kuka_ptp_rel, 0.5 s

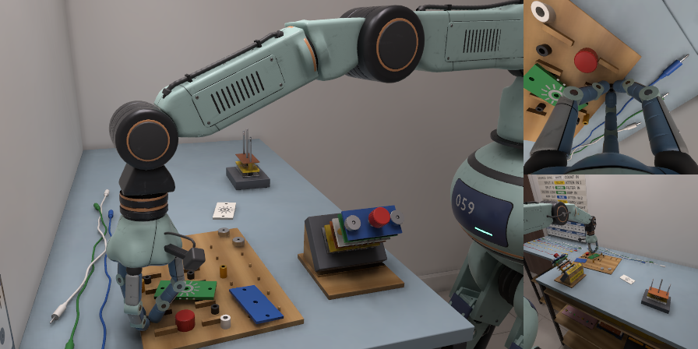R joints -8 79 30 0 64 0, 711 97 25, 6 1 -100, 99 13 6, 8, tips 0 -11 147, 11 6 146, -11 7 147. Torso joints 320. Base. Camera 708 654 405, -26 -91 -32, -96 28 0

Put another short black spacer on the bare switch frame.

PTP_REL {A1 0.19, A2 -3.56, A3 4.26, A4 0.03, A5 -0.70, A6 -0.20}
GRIP(0.0)
